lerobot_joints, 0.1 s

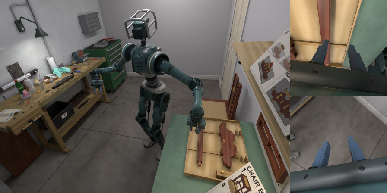R joints 9 48 -9 111 -104 72 -69, 451 -246 962, 34 57 -75, 93 -10 35, 41. L joints -45 52 55 81 -116 106 -9, 108 645 906, -23 -18 -96, 50 -87 4, 44. Torso joints 477. Base. Camera 780 1136 1713, -44 -72 -54, -81 58 -10
{"right_j1.pos": 9.4, "right_j2.pos": 48.5, "right_j3.pos": -9.3, "right_j4.pos": 110.6, "right_j5.pos": -103.8, "right_j6.pos": 72.0, "right_j7.pos": -68.9, "right_grip.pos": 37, "left_j1.pos": -45.1, "left_j2.pos": 51.9, "left_j3.pos": 55.3, "left_j4.pos": 81.5, "left_j5.pos": -116.1, "left_j6.pos": 106.3, "left_j7.pos": -8.7, "left_grip.pos": 40, "t1.pos": 476.6, "forward.pos": 0.0, "left.pos": 0.0, "turn_left.pos": 0.0}

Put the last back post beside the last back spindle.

{"right_j1.pos": 9.3, "right_j2.pos": 48.5, "right_j3.pos": -9.3, "right_j4.pos": 110.5, "right_j5.pos": -103.9, "right_j6.pos": 72.0, "right_j7.pos": -69.0, "right_grip.pos": 37, "left_j1.pos": -44.9, "left_j2.pos": 58.9, "left_j3.pos": 48.6, "left_j4.pos": 69.9, "left_j5.pos": -112.8, "left_j6.pos": 106.6, "left_j7.pos": -8.5, "left_grip.pos": 40, "t1.pos": 476.9, "forward.pos": -0.1, "left.pos": 0.1, "turn_left.pos": 0.0}
